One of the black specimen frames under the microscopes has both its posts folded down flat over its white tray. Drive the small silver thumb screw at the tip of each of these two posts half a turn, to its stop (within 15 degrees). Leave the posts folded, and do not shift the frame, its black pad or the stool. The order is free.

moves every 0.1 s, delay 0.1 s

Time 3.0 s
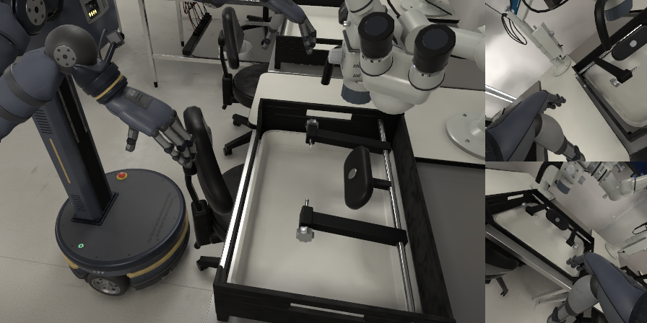C543 R461618379500600500599500484096t515488623i521606624m504606625r487607622l472604602e370611370 L528618484500600500401500516096t515512623i521394624m504394625r487393622l472396602e476605554

hold
Lm500502500
Li498500500m500519499r500511501l500502501
Li496500500m500544485r500542494l502524507
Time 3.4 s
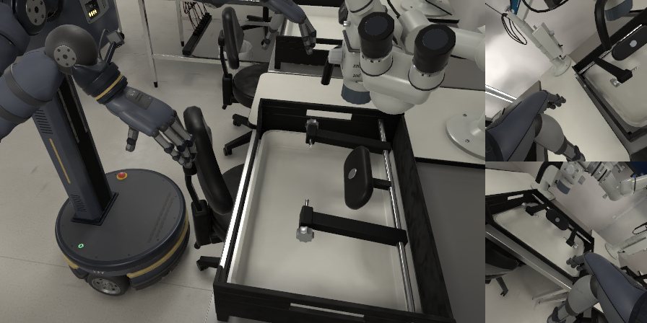C543 R461618379500600500599500484096t515488623i521606624m504606625r487607622l472604602e370611370 L528618484500600500401500516096t515512623i521394624m504395625r487393622l472396602e476605554

Li495500500m501555462r502563467l506554496
Lm502541456r503551448l507561468
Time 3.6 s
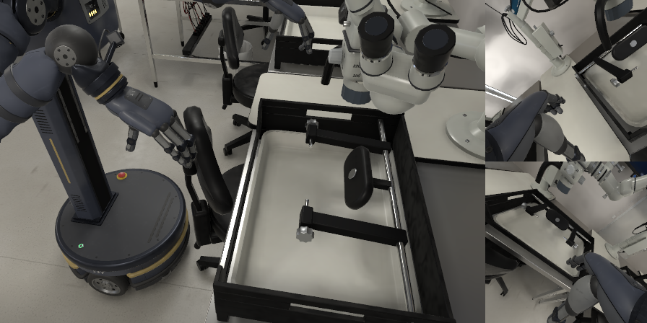C543 R461618379500600500599500484096t515488623i521606624m504606625r487607622l472604602e370611370 L528618484500600500401500516086t515512623i518395624m504428617r487423620l473411608e476605554

Li498500500m502518469l505539455
Lm501504487l501511465
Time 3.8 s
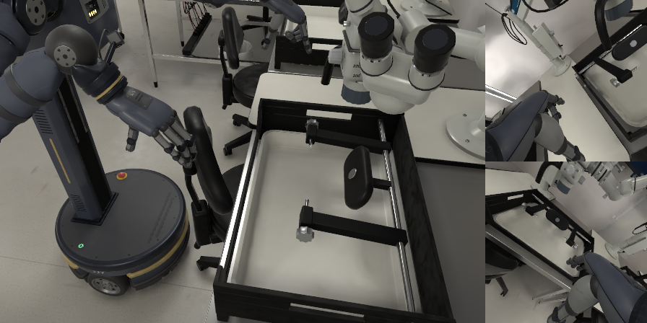C543 R461618379500600500599500484096t515488623i521606624m504606625r487607622l472604602e370611370 L528618484500600500401500516072t515512623i516396624m505455585r490460581l478459587e476605554

Lm500501494l500500486
L500500500m500500495r500499495l501500495
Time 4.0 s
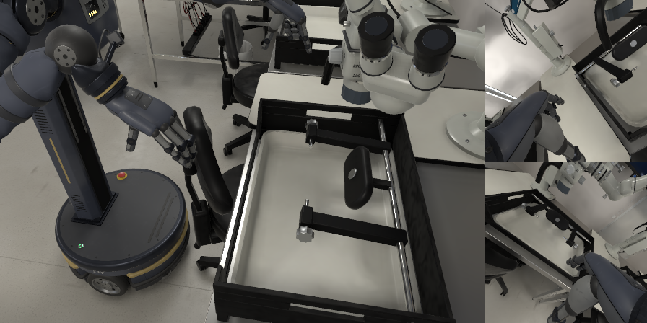C543 R461618379500600500599500484096t515488623i521606624m504606625r487607622l472604602e370611370 L528618484500600500401500516072t515512623i516395624m506456578r490461571l478462564e476605555

Rm500498500 Lm500500497l501499496
Ri498500500m500481499r500489501l500498501 Lr500500498l501500498
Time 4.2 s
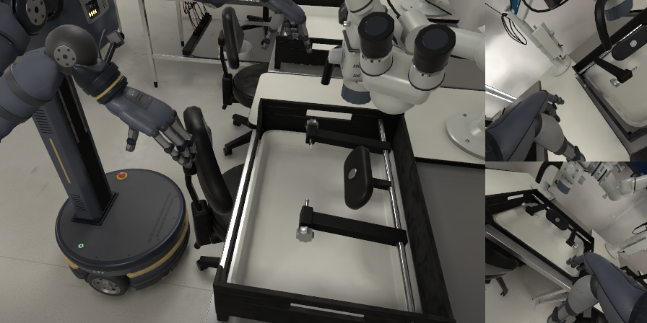C543 R461618379500600500599500484096t515488623i521606624m504606625r487607622l472604602e370611370 L528618484500600500401500516072t515512623i515395624m506457575r490460568l479462562e476605554

Ri496500500m500456485r500458494l502476507 Lr500500499l500500499
Ri495500500m502445462r502437467l506446496 Ll500500499
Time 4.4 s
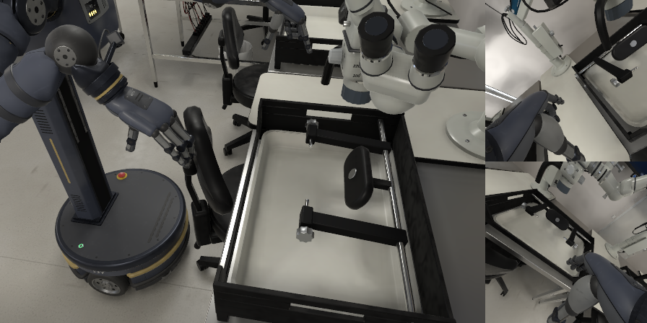C543 R461618379500600500599500484096t515488623i520606624m504594625r487599622l472602603e370611370 L528618484500600500401500516072t515512623i515395624m506456575r490460567l479462560e476605554

Rm502459456r503449447l507439468
Ri498500500m502482469r502477457l505461455
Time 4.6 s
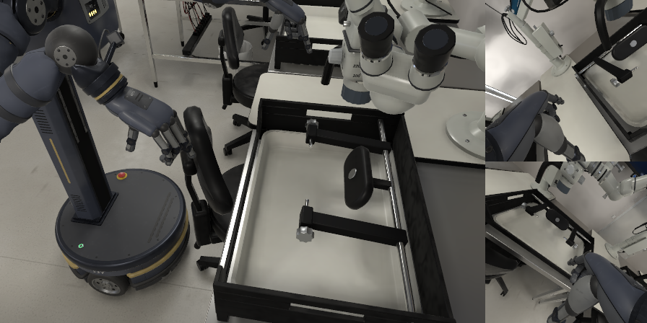C543 R461618379500600500599500484076t515488623i517605624m505553599r488550603l476563606e370611370 L528618484500600500401500516072t515512623i515395624m506456575r490460566l479461560e476605554

Rl501489465
Rm500499494r500500496l500500486
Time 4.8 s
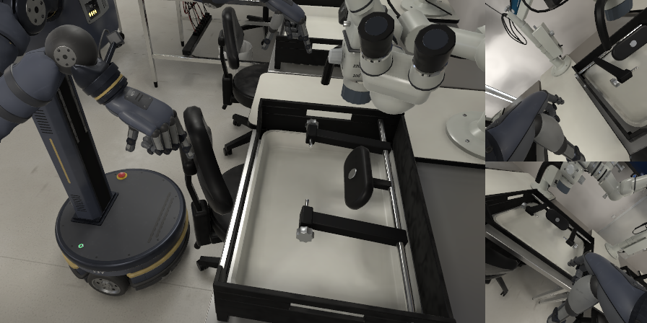C543 R461618379500600500599500484071t515488623i516605624m506544580r490540572l479537570e370611370 L528618484500600500401500516072t515512623i515395624m506456575r490460566l479461559e476605554

Rt500501500i500499500m500500495r500501495l500501493 Lt500499500i500501500
R507502497500500499500t500509501i500491501 L500499495499500497500t500491502i500509502e501498500
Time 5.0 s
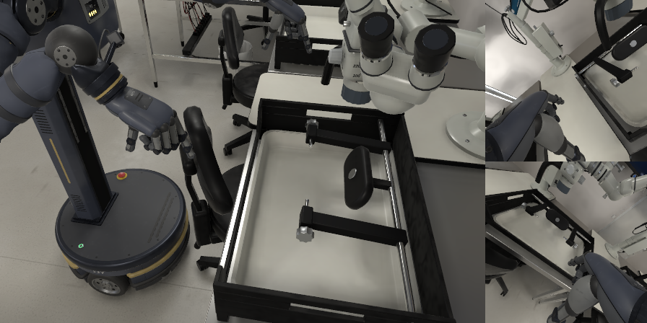C543 R461618379500600500599500484072t515488623i516605624m506543577r490540570l478538563e370611370 L528618484500600500401500516072t515512623i515395624m506456575r490460566l479461559e476605554

R517505493501500498500t500513501i500489501 L500498487499500493500t500488501i500512501e502494500
R531508486503500497500t500515501i500485501r500500499 L501501477498500488500t500485501i500515501e502494495
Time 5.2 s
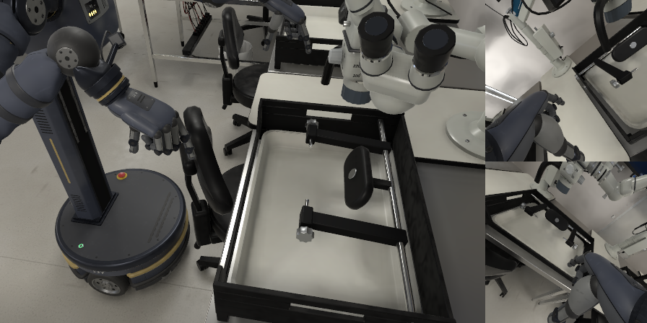C543 R463619379501600500599499484063t515493624i516599625m506543574r490540567l478539560e370610369 L528617482503600499401503516064t515507624i516400625m506456575r490460566l479461559e476605554

R544511479503499495500t500513500i500486500 L500505466497500484500t500489500i500512500
R552513475503499494500t500513500i500487500e532500498 L499512460497500481500t500489500i500512500
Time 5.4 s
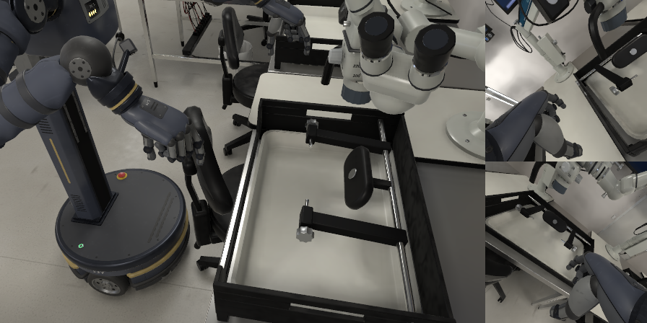C543 R471621375503600503599498484050t515502624i516590625m506543574r490540566l478539559e373608368 L529618477513599498402513516050t515498625i516410625m506456575r490460566l479461559e476604554

R554513474503500494500t500506500i500495500e541510504 L498517458497500481500i500505500
R555512475504500494500t501518499i501484499m500500498r500500498l501501498e547516510 L499521460496500481500t500490500i500509500m500500499r500500499
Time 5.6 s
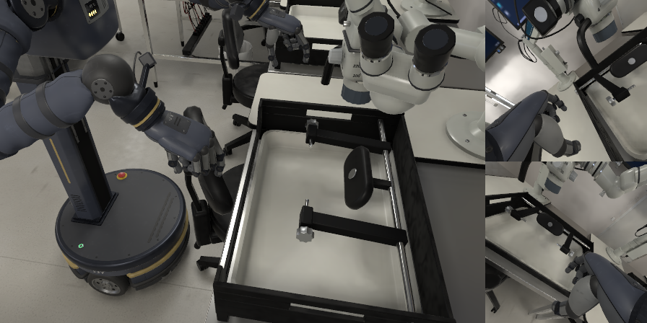C543 R482624370507600505599494485038t515510624i516582625m506543574r490540566l478539559e379607368 L529620468527596496405527516040t515492625i516417625m506456575r490460566l479461559e475606550

R555511476503499493500t500501500i500497500m501500500r501500500l501500500 L499524462496500482500t500498500i500504500m500500499r499500500
R555512477503499493500t501514498i501485498m500500499r500500498l501500499 L500527464497500482500t500497500m501500500r499500500
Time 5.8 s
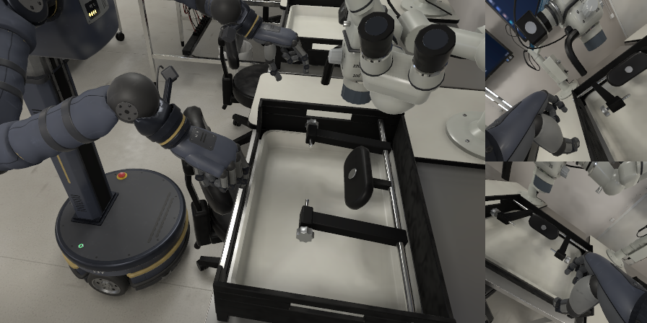C543 R494626365510599508598491484027t516518624i516575625m506543573r490540565l479539558e389610369 L530625459539592494410540515034t515487625i516421626m506456574r490460566l479461559e474609545

R554514477503500493500t499496500i499505500m500500501r500500501l500500501 L501529465497500481500t500495499i500507499m501500500e488513476
R553518478504500493500l500500501 L504531469496500480500t501483498i501518497m500500497r500500497l500499498e491505477
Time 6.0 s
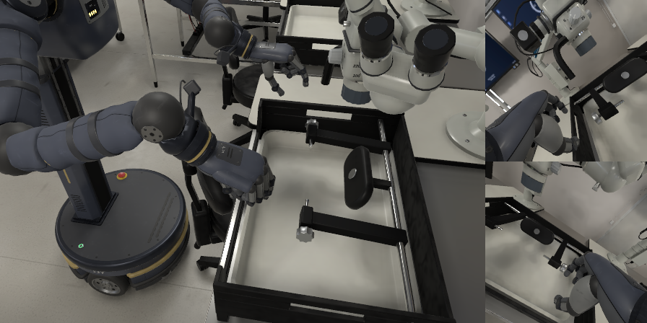C543 R506628360515598511598487485021t516521624i516570624m506543573r490540565l479539558e400613373 L530630451551586492415552514032t515487625i516422625m507456574r490460566l479461559e471612539

R552522480504500492500m500500501 L509532474496500479500t500497500i500502500m499500500r501500500l500499500e492501476
R541523486504500492500 L511526483496500482500t499504501i499492501l500500501e491504479
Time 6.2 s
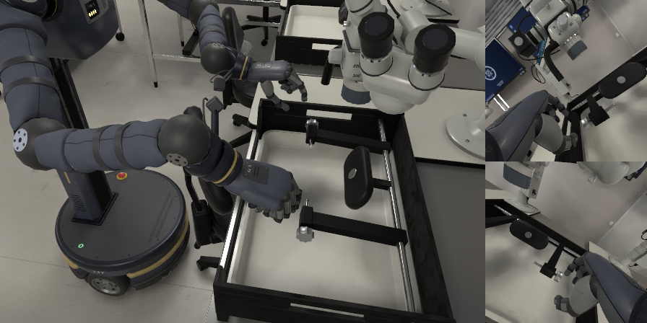C543 R517633355519597515597483485029t515517624i515577625m506543574r490540566l479539559e410613377 L532637445563577490424564512018t516477624i516433624m507456572r490460565l479461558e469614534

R526522494503499493500 L509517491497501487500t499509501
R512514499 L505508497498501492500m500500501
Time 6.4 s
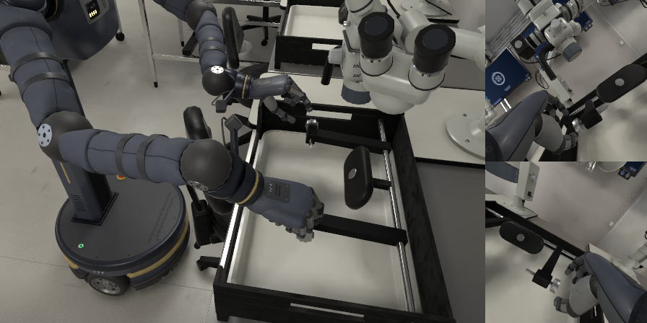C543 R525638353524595518596479484031t515515624i515578625m506543574r490540566l479539559e419612381 L535642441572568488433573511027t515482625i515425625m506457574r490460566l479461559e467614529

R503506501500500498500 L501502499
R500500501
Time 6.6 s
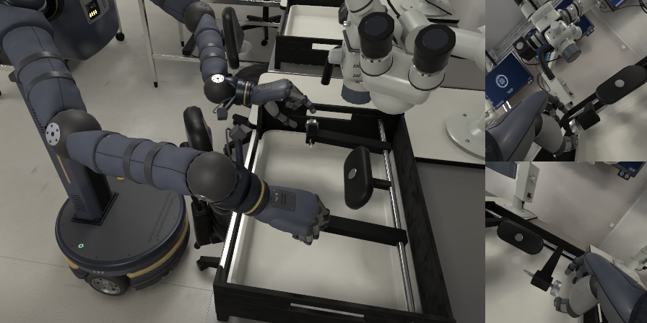C543 R527640353526595518596476485031t515515624i515578625m506543574r490540566l479539559e422612383 L536643441575564487437577511031t515485625i515422625m506457574r490460566l478461560e466616528

hold
Rt500502500 Lt500497500i500501500
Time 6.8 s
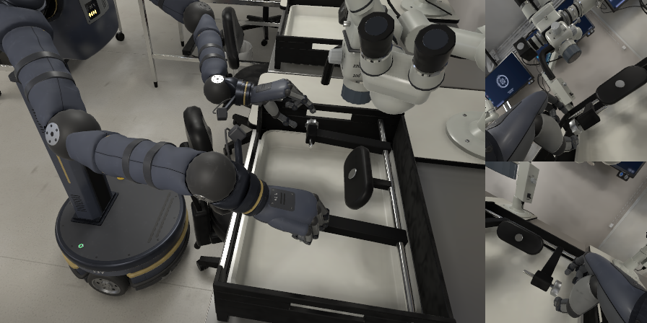C543 R527640353527595518596476485031t515515624i515578625m506543574r490540566l479539559e422613383 L536643441575564487437577511031t515485625i515422625m506457574r490460566l478461560e466616527

R501505501t500506500i500495500 L504504500t500493500i500505500
R502512503 L509508500500499500500
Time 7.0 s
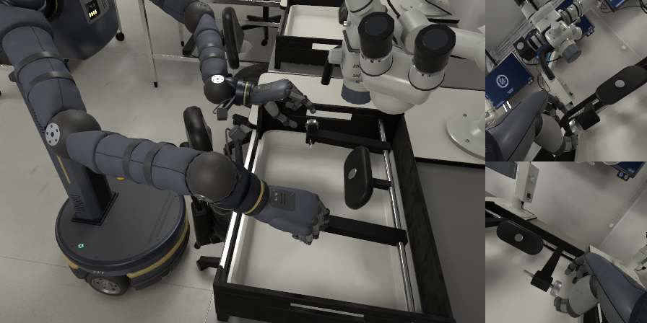C543 R527640353527595518596476485030t515516624i515578625m506543574r490540566l479539559e422613383 L536643441575564487436577511029t515484625i515422625m506457574r490460566l478461560e466616527

R503516504 L511511499t500495500i500505500
R504516504t500504500i500496500 L511511498t500495500i500505500
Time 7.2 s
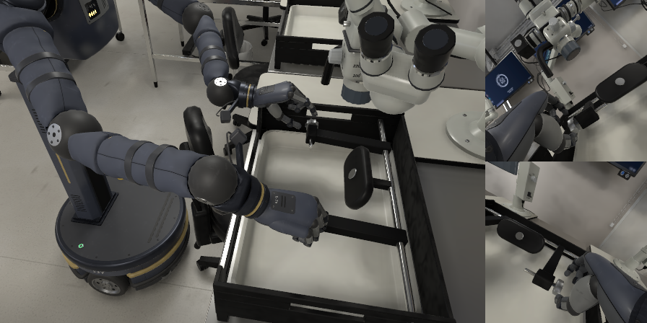C543 R527643354527595518596476485024t515520624i515574625m506543574r490540566l479539559e422614384 L538645441576564488436577510023t515479625i515426626m506457574r490460566l478461560e465616526

R503512502 L509508499i500505500
R501507502t500503500i500496500 L505504499t500495500i500506500
